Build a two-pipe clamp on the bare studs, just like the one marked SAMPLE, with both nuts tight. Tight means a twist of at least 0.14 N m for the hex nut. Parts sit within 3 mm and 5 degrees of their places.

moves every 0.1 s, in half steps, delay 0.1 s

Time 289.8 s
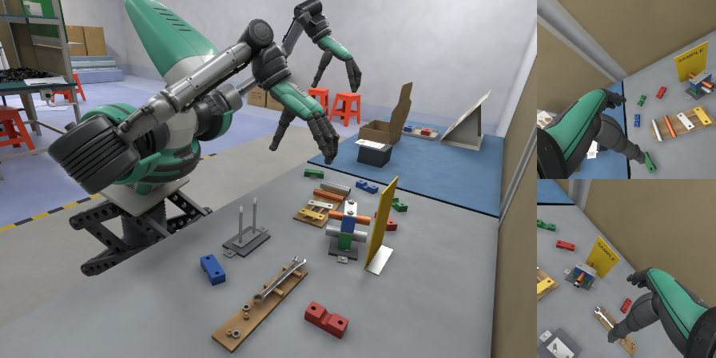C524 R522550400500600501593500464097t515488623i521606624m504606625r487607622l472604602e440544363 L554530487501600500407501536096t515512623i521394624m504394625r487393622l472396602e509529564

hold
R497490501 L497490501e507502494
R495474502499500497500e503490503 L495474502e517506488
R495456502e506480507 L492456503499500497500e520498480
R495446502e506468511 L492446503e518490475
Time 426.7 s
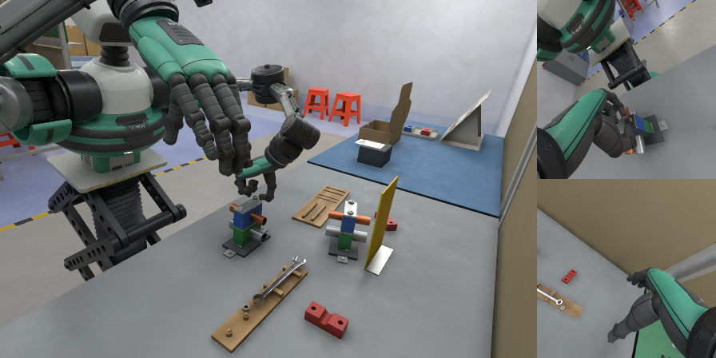C524 R485529338500600500581500441097t515488623i521606624m504606625r487607622l472604602e392525352 L500591419500600499597499477010t518471606i518435608m506456568r490459560l479461555e508531490

L502498501499390502500m500500505r500502504l500500502
L502498501499390502500m500500504l500500502e512484600
L504498502497392501500
L503498503498392499500r500500502l500500502e495472594
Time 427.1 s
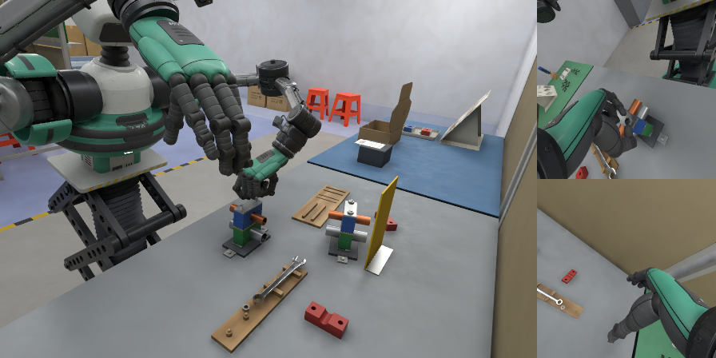C524 R485529338500600500581500441097t515488623i521606624m504606625r487607622l472604602e392525352 L501591419500600500583500556011t518471606i517435608m506456574r490461564l479461558e510528511

L501498503498398499500
Re500498500 L499498502497408501500r500499501e484452554
L499500502497416501500r500499501
L499498502500428500500e474424508
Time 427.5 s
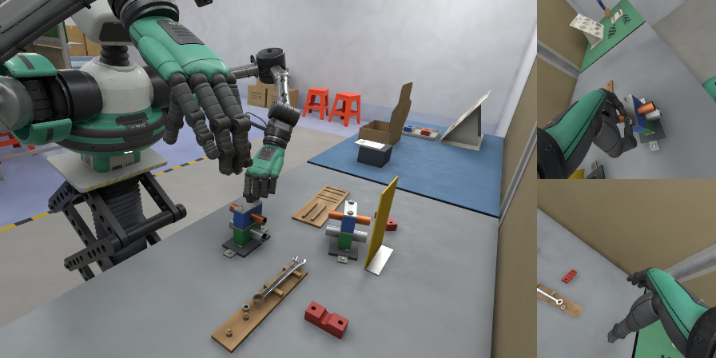C524 R485529338500600500581500441097t515488623i521606624m504606625r487607622l472604602e392525352 L501591420500600499527501596011t518471606i517435608m506456574r490460566l478461559e507518523

L497498501500440500500
L499498502500444500500e473434481
L499498502500444500500e484464486
L499500502502438501500e501498494
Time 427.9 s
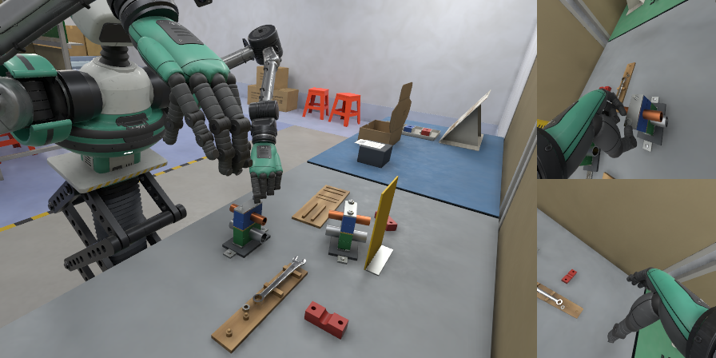C524 R485529338500600500581500441097t515488623i521606624m504606625r487607622l472604602e392525352 L501591420500600499484501599011t518471606i517435608m506456574r490460566l478461559e502505521

L499500502500432500500e515530496
L502498501498426499500e520540489
L502498501498414499500
L500498500500400500500
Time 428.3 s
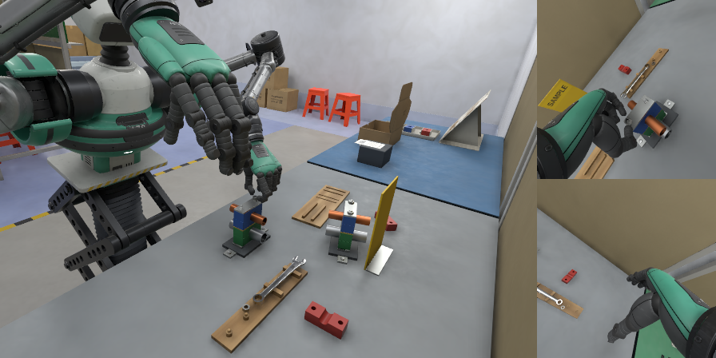C524 R485529338500600500581500441097t515488623i521606624m504606625r487607622l472604602e392525352 L501591421500600499433501575011t518471606i517435608m506456574r490460566l478461559e505511517

L496498498502392501500e493484400
L494500499502390501500
L496500500503390499500e481496392
L495502502502390501500
